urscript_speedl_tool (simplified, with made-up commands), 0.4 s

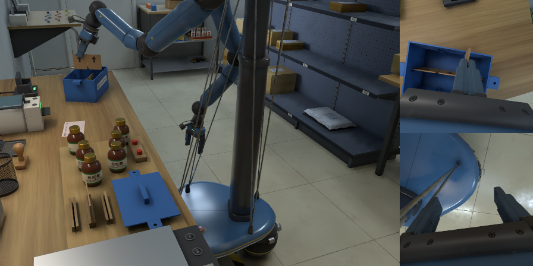R -11 938 1693, -10 99 -4, -66 -4 75, 94. L -535 436 1638, -47 88 2, 4 0 100, 2. Base. Camera 1465, 1 45 89, 100 -2 0

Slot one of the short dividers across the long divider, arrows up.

right: speedl(in_tool([0.000, 0.000, 0.000, 0.00, 0.00, 0.00]), a=5)
right: rq_move(0)
left: speedl(in_tool([-0.045, 0.000, 0.084, 0.00, 0.00, 0.00]), a=5)
left: rq_move(255)
set_base([0.000, 0.000, 0.000])
